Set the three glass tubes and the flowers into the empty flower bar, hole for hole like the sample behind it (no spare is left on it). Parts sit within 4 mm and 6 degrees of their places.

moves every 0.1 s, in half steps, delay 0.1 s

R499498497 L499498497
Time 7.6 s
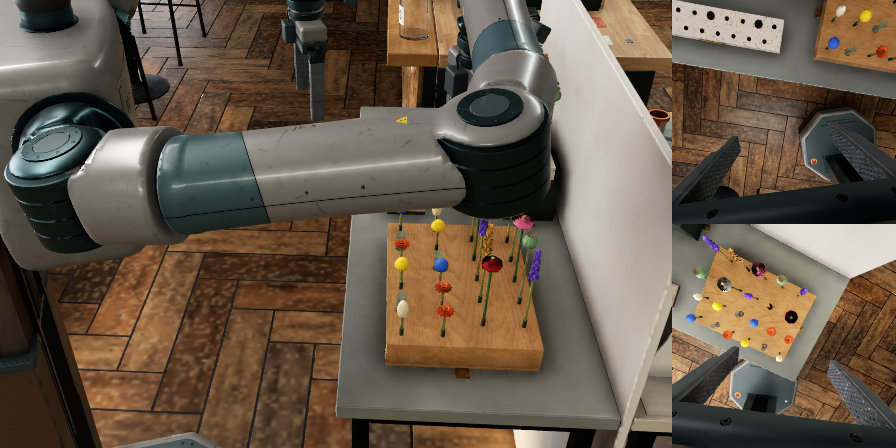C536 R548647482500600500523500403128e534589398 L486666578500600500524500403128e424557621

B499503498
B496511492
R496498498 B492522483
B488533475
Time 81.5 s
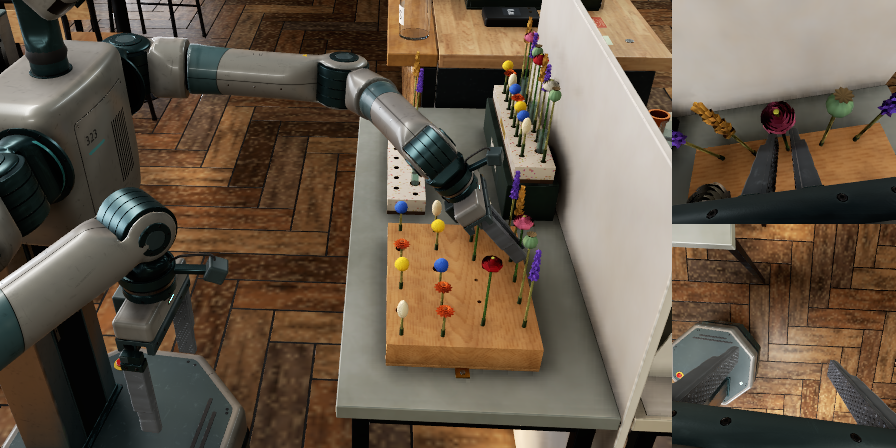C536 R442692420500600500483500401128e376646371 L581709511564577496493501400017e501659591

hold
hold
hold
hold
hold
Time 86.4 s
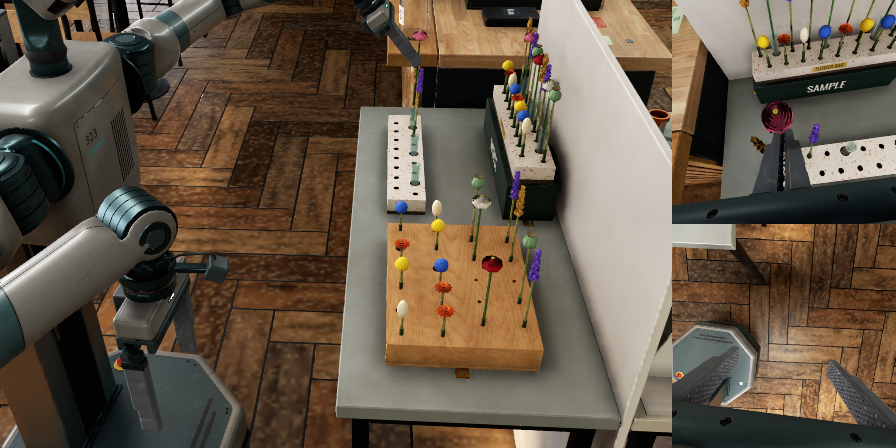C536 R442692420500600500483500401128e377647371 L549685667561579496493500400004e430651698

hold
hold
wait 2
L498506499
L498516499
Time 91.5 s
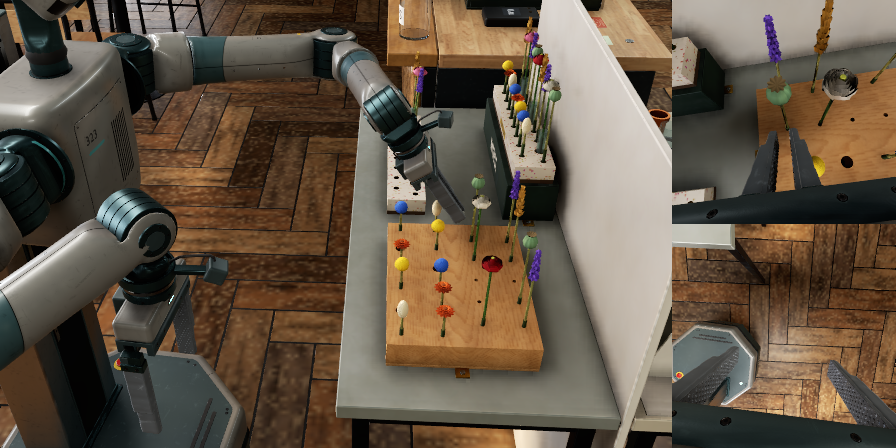C536 R442692420500600500483500401128e376646371 L559711543555584497493501400017e497661627

hold
L500500500500500500500
L499498502
hold
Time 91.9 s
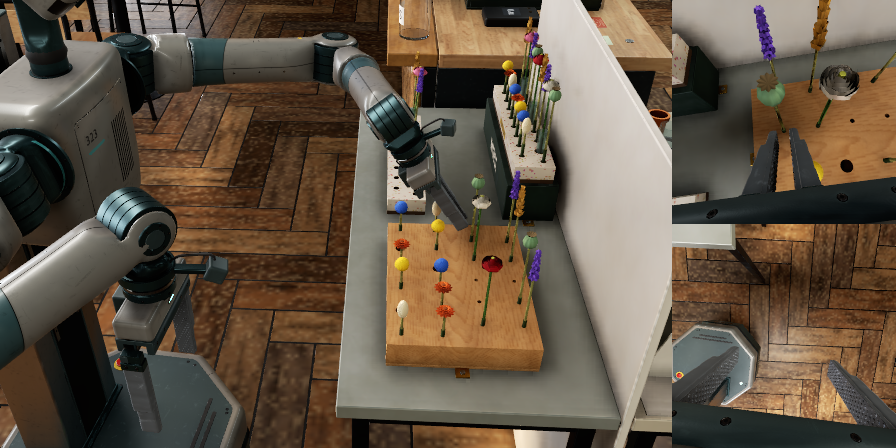C536 R442692420500600500483500401128e376646371 L560713542555584496492500400017e497662626

hold
hold
L498498504
L499498506
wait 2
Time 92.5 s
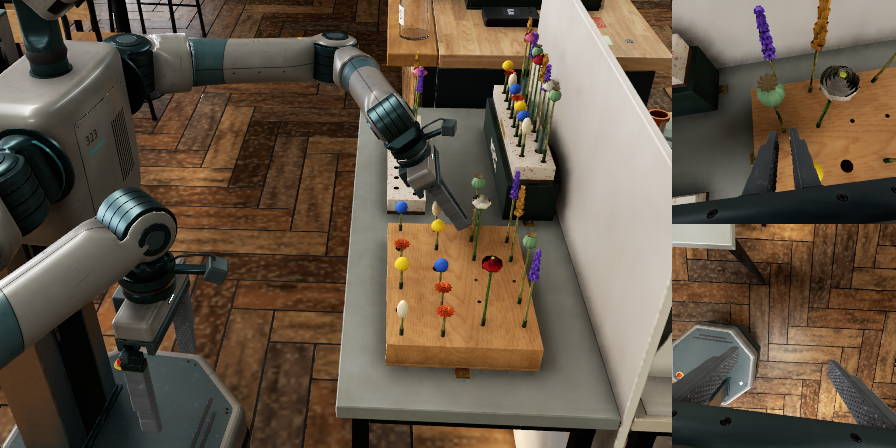C536 R442692420500600500483500401128e376646371 L560713542555584496492500400017e497662626

hold
hold
L509518500
L521536499
L530548499
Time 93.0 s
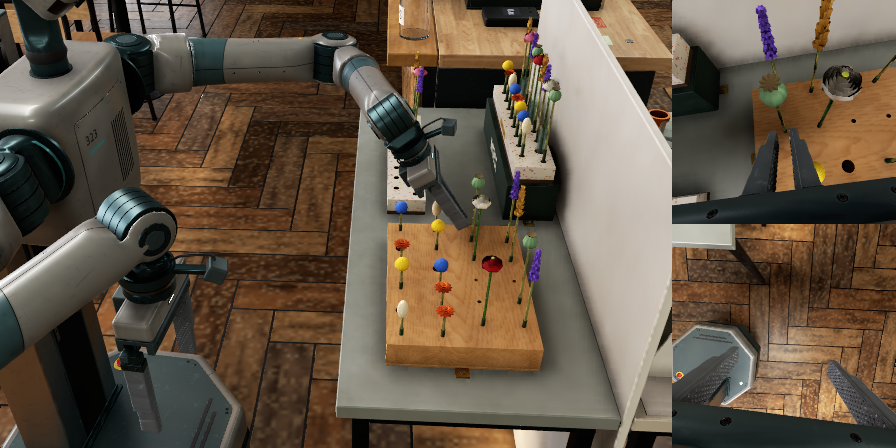C536 R442692420500600500483500401128e376646371 L560714543555584496492500400017e497662626

L530546499
L521532499
L511518501
hold
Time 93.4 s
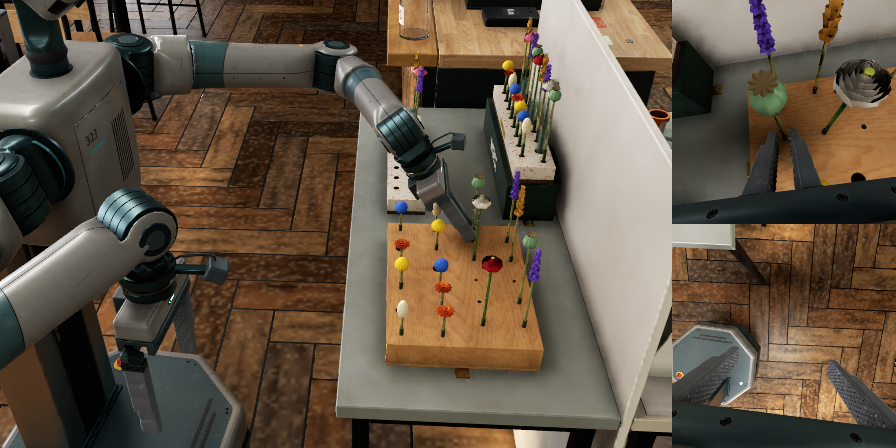C536 R442692420500600500483500401128e376646371 L565721542554584496493501400017e497666624

hold
hold
L499498502500500500491
hold
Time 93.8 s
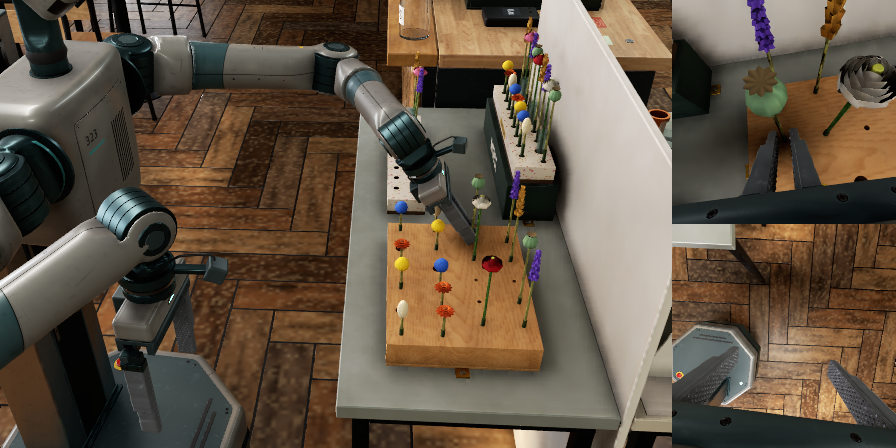C536 R442692420500600500483500401128e376646371 L565722542555584496492500400017e497667624

hold
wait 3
L499474502
L499446502e504466502
L499406502
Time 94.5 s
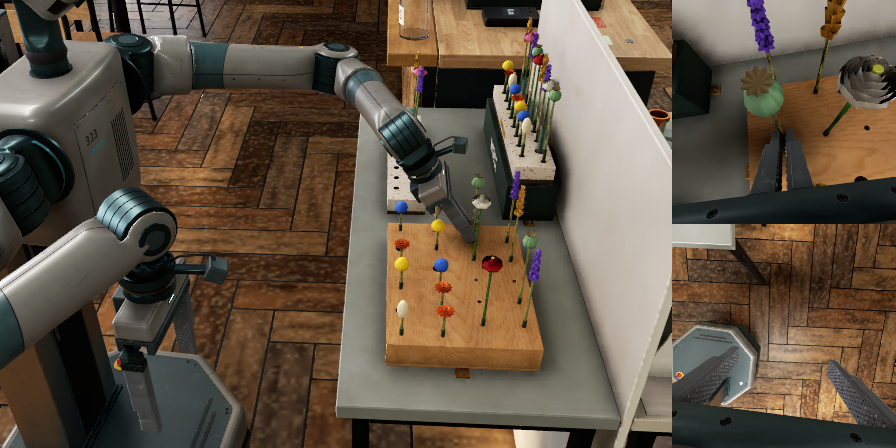C536 R442692420500600500483500401128e376646371 L565722542554584496492501400006e497667624

L498382508
L495376529
L492384556
L490406598e475454579
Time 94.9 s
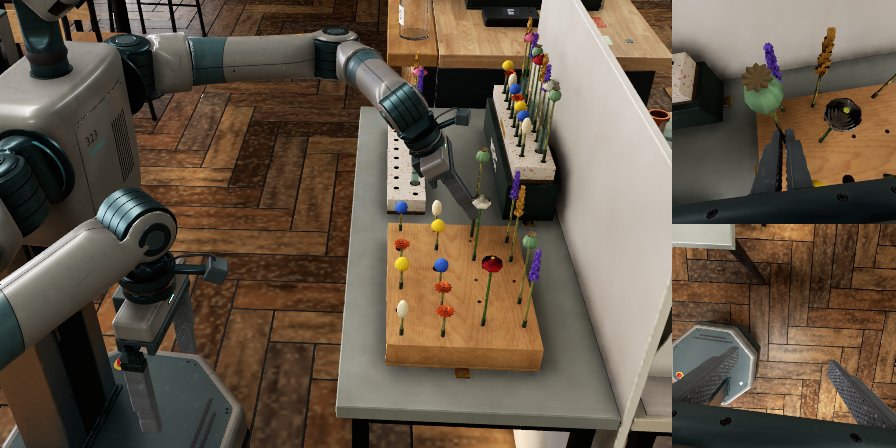C536 R442692420500600500483500401128e376647371 L566706543555584496492501400006e497658625

L487426632e461464606
L482446654499500502500e448476624
L477460665e436484629
Re506502501 L475470668e427490629
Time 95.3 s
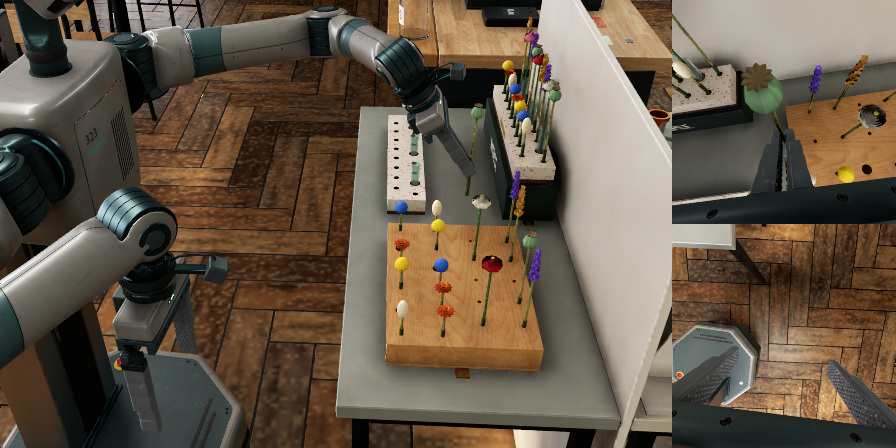C536 R442692420500600500483500401128e376646371 L564693561555584496492500400006e492651640

L472476669e419494628
L468480669
L465488670501500503500
L462496668
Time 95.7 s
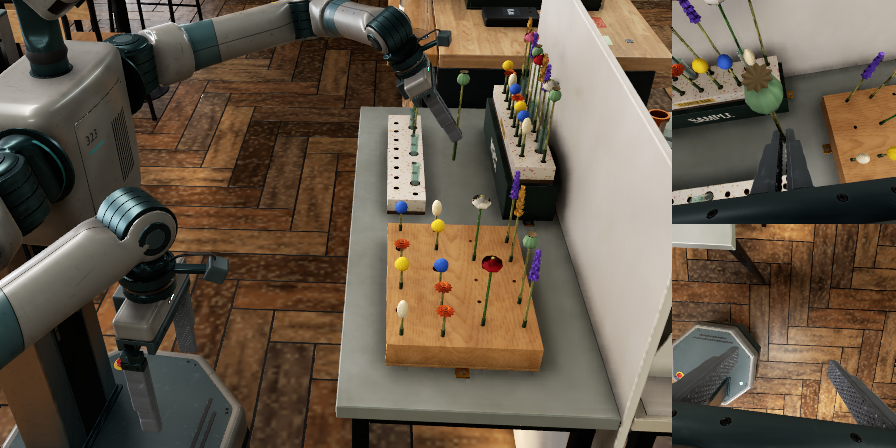C536 R442692420500600500483500401128e376646371 L560688587554584496492500400006e480650661

L462502668
L460514668
L459524665
L457542659e388508583
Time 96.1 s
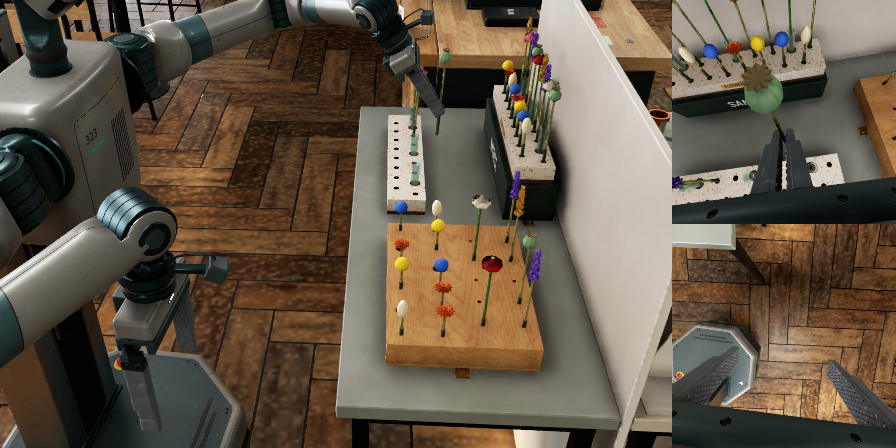C536 R442692420500600500483500401128e376646371 L555689614553584496492500400006e463651678

L460558650501498503500
L464580623
L474592594
L483586556500500500500
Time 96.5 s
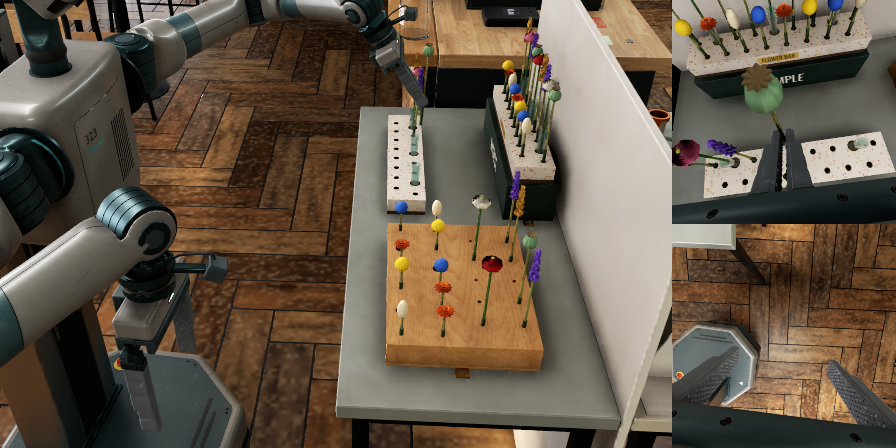C536 R442692420500600500483500401128e376646371 L549697638553585496492500400006e446653691

L490570529
L495544511
hold
hold
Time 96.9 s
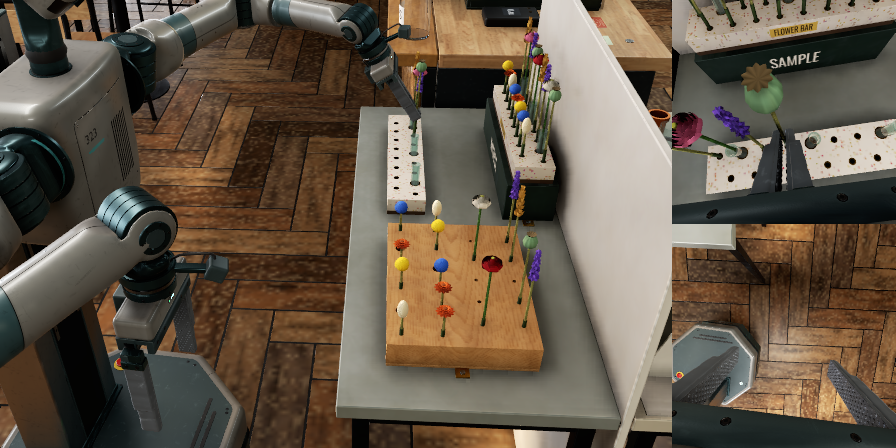C536 R442692420500600500483500401128e376646371 L547710645552585496492500400006e440656693

hold
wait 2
L498498499
L499498497
L498500495
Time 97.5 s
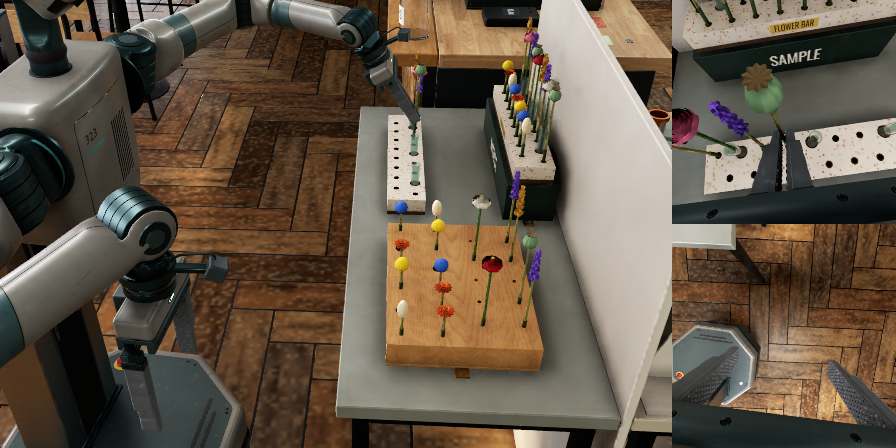C536 R442692420500600500483500401128e376646371 L547711645552585496492500400006e439656694

hold
hold
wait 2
L497504501501500498500
L497514501502500496500
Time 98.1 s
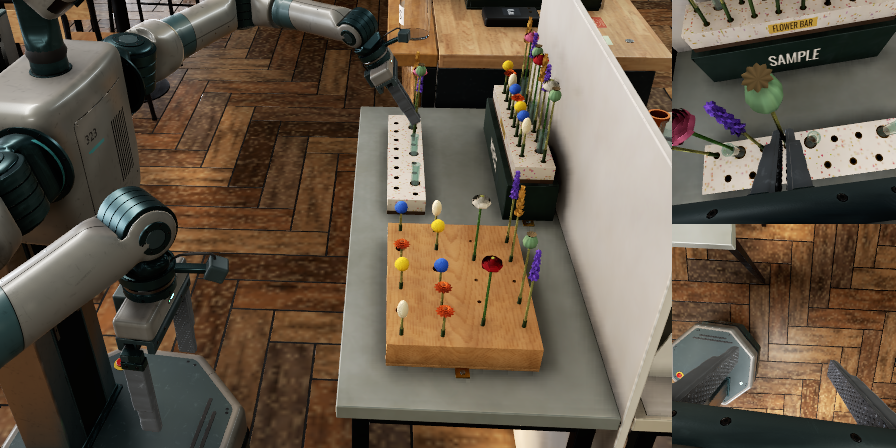C536 R442692420500600500483500401128e376646371 L547711644552585496492500400006e440656693

L497528501
L498536499
L500542500
L498544499
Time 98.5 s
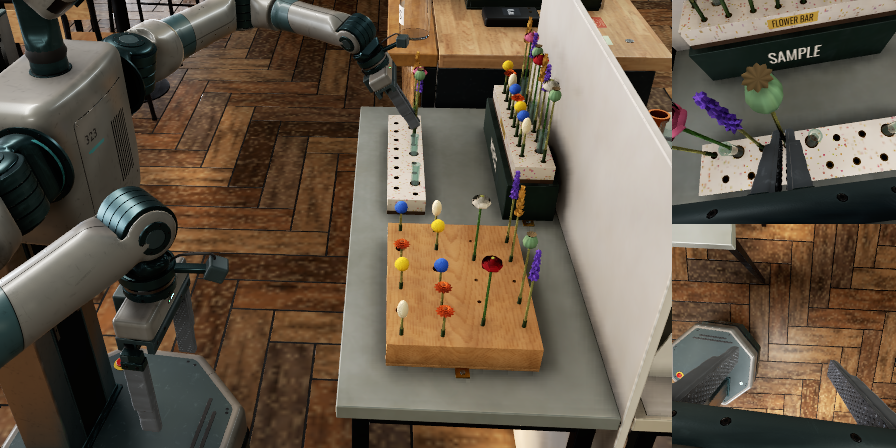C536 R442692420500600500483500401128e376646371 L547715645554584497493501400006e439657694

L497534501
L497522501
hold
L498502499501500498511
